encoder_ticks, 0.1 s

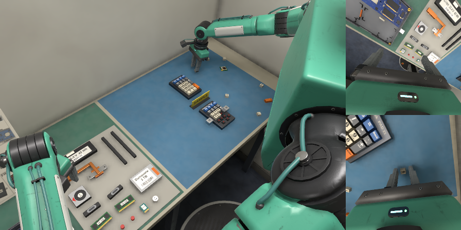R joints 14 57 -31 67 68 -64 -56, 492 -607 31, 6 7 -100, 77 -64 0, 30. L joints 46 50 -52 103 64 -97 42, 560 309 257, 0 0 -100, 0 -100 0, 110. Torso joints 870. Base. Camera 214 486 943, 21 -62 -76, -92 -39 6
2211,2696,1694,2815,2822,1322,1414,30,2567,2613,1458,3221,2776,944,2530,110,870,0,0,2048

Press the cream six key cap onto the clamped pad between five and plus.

2214,2685,1691,2799,2818,1330,1409,30,2567,2613,1458,3221,2776,944,2530,110,870,0,0,2048
